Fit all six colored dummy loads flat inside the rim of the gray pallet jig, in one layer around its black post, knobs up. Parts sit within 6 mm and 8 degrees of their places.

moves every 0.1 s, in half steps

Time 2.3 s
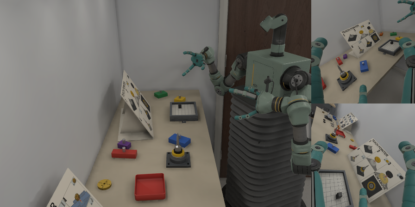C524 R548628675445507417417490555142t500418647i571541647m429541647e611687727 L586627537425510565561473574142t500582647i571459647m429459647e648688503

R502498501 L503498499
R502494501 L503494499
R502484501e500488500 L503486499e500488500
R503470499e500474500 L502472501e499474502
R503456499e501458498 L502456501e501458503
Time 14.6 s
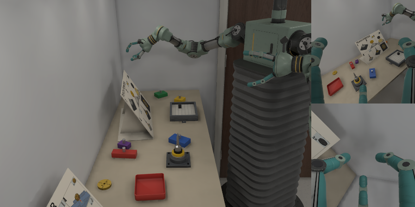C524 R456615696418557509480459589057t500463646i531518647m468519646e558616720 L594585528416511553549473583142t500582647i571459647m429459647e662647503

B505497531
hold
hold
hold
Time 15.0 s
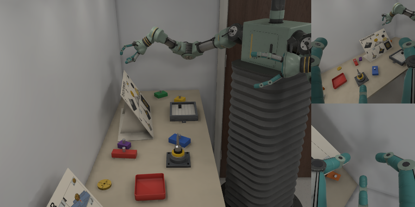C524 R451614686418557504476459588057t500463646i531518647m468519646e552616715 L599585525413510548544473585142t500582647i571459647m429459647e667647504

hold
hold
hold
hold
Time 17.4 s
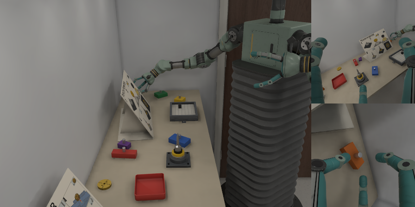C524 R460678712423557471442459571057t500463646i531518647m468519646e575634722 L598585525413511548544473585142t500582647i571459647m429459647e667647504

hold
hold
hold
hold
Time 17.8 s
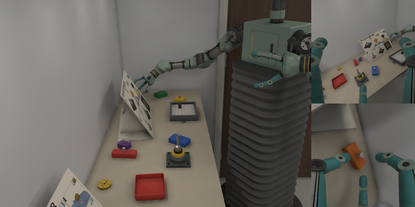C524 R461679712424557469441459570057t500463646i531518647m468519646e575634722 L598585525413510548544473585142t500582647i571459647m429459647e667647504

R471514487t500508500i493496500m507496500
R441532475t500511500i490494500m510494500
R436540471t500511500i490494500m510494500
R453536477t500511500i489494500m510494500
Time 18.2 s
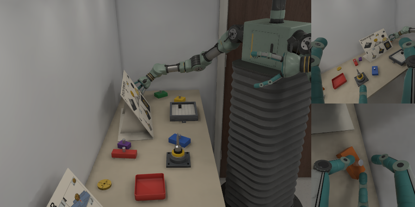C524 R452684709424557469441459570036t500474646i522513647m477513647e566636713 L598585525413511548544473585142t500582647i571459647m429459647e667647504

R479526488t500511500i489494500m510494500
R496518494t500506500i495497500m505497500
Rt500503499i494497498m506497498
Rt500507497i491495495m510494495
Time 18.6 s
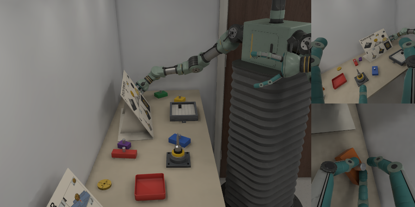C524 R450688708424557469441459570018t500482646i514508646m485509646e561636708 L598585525413510548544473585142t500582647i571459647m429459647e667647504

Rt500508496i489494494m512493494
Rt500506498i493496497m508495497
Rt500505498i497498499m506495497
R503496499t500504499i500500501m504496498
hold
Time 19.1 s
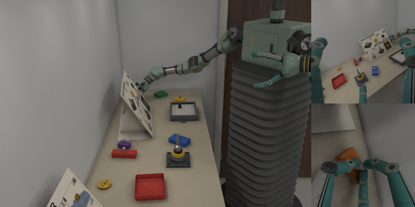C524 R450688708424557469441459570011t500484646i509505644m488508645e561636708 L598585525413511548544473585142t500582647i571459647m429459647e667647504

Ri499499500
Rm504495497
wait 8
Rm503494498
hold
hold
R502478501
R502456501501498498500
R499420502500490500500
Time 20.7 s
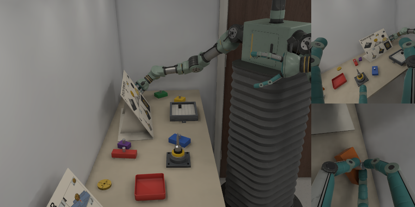C524 R450686708424557469441459569011t500484646i509505644m487507646e562635710 L598585525413511548544473585142t500582647i571459647m429459647e667647504

R497392503500478500500
R500370504500472500500t500506497i499499499m505494496
R505360504500468500500i498499499m506494496
R507356503501470503500t500507496i497498498m508493495
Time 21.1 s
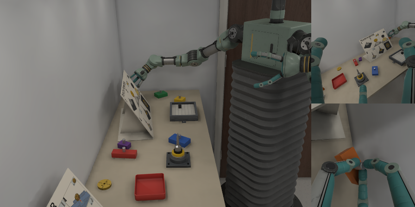C524 R450666709429558459432459561011t500484646i508505644m487507645e560626717 L598585525413510548544473585142t500582647i571459647m429459647e667647504

R507354503499472502500
R506354502499476502500m507493496
R506354500499480502500
R507356494499482504500
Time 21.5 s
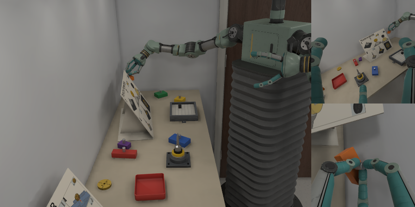C524 R450645709435557450425458551010t500484645i508505643m487507645e557614722 L598585525413511548544473585142t500582647i571459647m429459647e667647504

R506356485499486504500
R505360470499490504500
R504368452497494503500
R504390424
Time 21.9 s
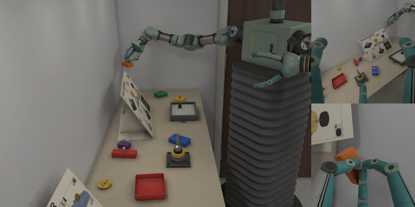C524 R450619704438555445422457545010t500484645i508504643m487507645e555603724 L598585525413511548544473585142t500582647i571459647m429459647e667647504

R501412399498500499500
R500438378499506497500
R500454367501510498500i499499499m507493495
R508462364501516498500
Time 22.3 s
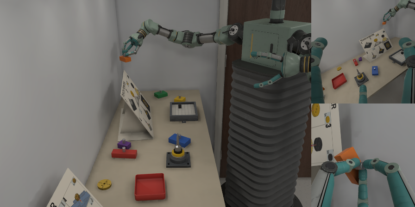C524 R450607686437556446422458547010t500484645i508504643m487507645e552599723 L598585525413511548544473585142t500582647i571459647m429459647e667647504

R522460367500520500500e480504479
R545452380500522500500
R563444398498522499500
R569446428498518499500
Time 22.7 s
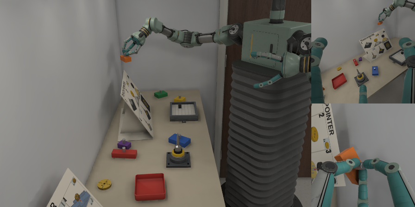C524 R454600665431557455429458556010t500484645i508504643m487507645e551598722 L598585525413511548544473585142t500582647i571459647m429459647e667647504

R563454454498514499500
R541472477
R523484492
R508494497
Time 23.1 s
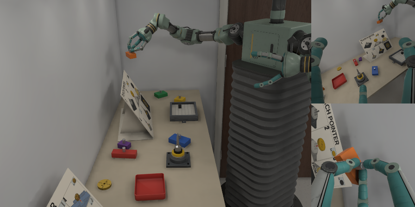C524 R462595659429557459432459561010t500484645i508504643m487507645e551594724 L599585525413510548544473585142t500582647i571459647m429459647e667647504

hold
hold
Rt499508496i500499500m507492495
B500503498
